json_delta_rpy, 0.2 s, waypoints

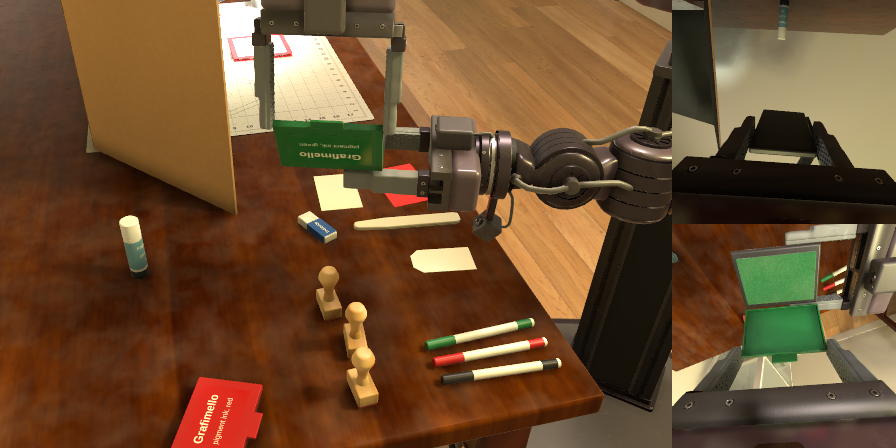R 498 -288 283, 24 12 -96, -42 91 1, 100. L 430 -292 205, 42 -91 -1, 91 42 -1, 67. Camera 969 5 583, -68 -41 -60, -52 86 0

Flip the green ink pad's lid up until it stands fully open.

{"right": {"position": {"x": 1.2, "y": 0.3, "z": -0.9}, "rotation": {"roll": -0.3, "pitch": -0.9, "yaw": -0.1}, "grip": 0.81}, "left": {"position": {"x": -2.9, "y": -1.2, "z": 1.7}, "rotation": {"roll": 0.2, "pitch": -0.6, "yaw": -0.4}, "grip": 0.52}}
